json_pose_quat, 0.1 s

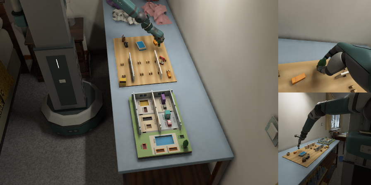R -135 -739 89, 24 -20 -95, -63 -78 0, 11, tips 15 29 124, 15 66 125, 6 44 70. Base. Camera -1695 -378 1214, 68 -10 -72, -13 -99 0
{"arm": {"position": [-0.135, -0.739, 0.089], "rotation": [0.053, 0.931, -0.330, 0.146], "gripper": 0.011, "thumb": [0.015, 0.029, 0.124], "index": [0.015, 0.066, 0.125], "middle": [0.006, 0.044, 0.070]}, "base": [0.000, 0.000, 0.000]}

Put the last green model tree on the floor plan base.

{"arm": {"position": [-0.113, -0.736, 0.131], "rotation": [0.051, 0.935, -0.318, 0.147], "gripper": 0.000, "thumb": [0.015, 0.036, 0.123], "index": [0.016, 0.059, 0.124], "middle": [0.006, 0.043, 0.069]}}
